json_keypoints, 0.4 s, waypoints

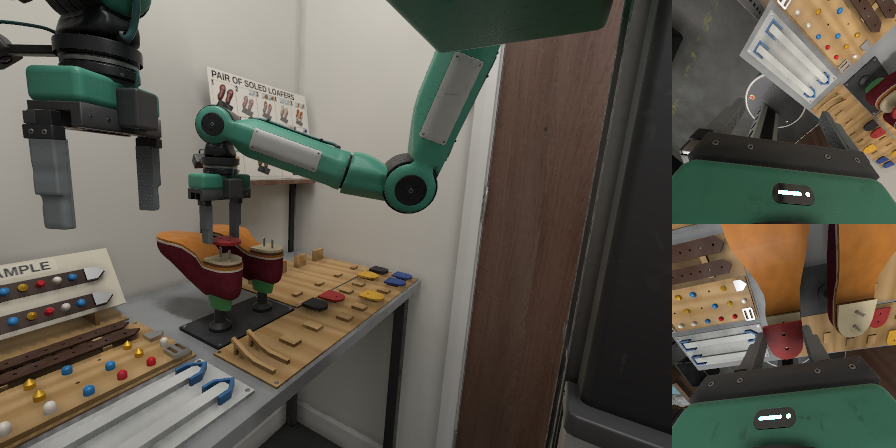R 508 -63 205, 0 0 -100, 2 -100 0, 53. L 340 193 300, 0 0 -100, 50 -86 0, 110. Base. Camera -37 343 353, 55 -82 -18, -83 -56 5
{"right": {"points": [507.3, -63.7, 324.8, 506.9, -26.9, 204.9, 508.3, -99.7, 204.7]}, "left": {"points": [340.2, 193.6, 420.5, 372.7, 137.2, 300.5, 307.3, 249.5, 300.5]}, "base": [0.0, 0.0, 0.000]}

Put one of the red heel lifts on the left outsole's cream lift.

{"right": {"points": [507.7, -63.7, 315.8, 507.5, -32.1, 195.9, 508.2, -94.5, 195.7]}, "left": {"points": [340.3, 193.6, 420.5, 372.8, 137.2, 300.5, 307.4, 249.5, 300.4]}, "base": [0.1, 0.1, 0.000]}
